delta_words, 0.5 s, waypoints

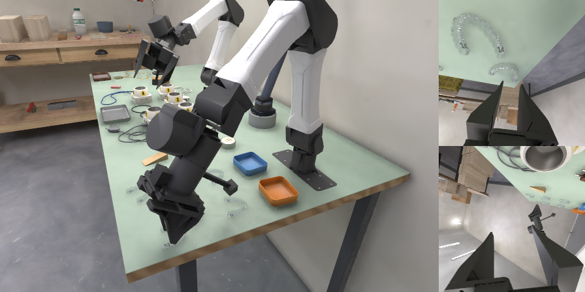R -234 250 887, -16 30 -94, 89 46 0, 75. L -82 387 367, -51 81 -30, 49 -2 -87, 33. Camera 420, 1 48 87, 100 -1 0

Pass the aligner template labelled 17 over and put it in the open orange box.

R right 0 tipaway 0 L left 1 down 15 near 4 tipaway 0
